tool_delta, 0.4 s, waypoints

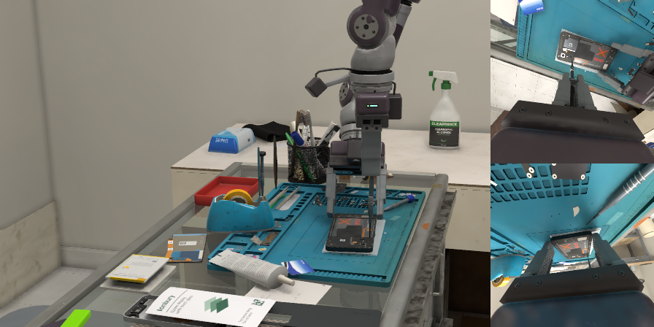R 177 461 1357, -12 80 -59, 98 0 -19, 74. L 188 352 1250, 0 100 0, 11 0 99, 14. Base. Camera 486, -1 26 96, 100 3 0

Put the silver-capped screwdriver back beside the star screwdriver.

R500500500500500500494 L501501500500500411486 B500500500
